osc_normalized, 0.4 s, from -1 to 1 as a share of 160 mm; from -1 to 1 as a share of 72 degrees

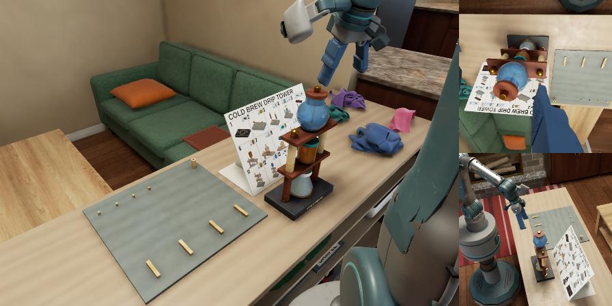R 447 -239 464, 30 -1 -95, 3 100 0, 90. Base. Camera -46 282 713, 73 -39 -56, -47 -88 0

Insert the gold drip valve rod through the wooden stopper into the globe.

[-0.118, 0.076, 0.010, 0.000, 0.000, 0.000, -0.99, 0.000, 0.000, 0.000]
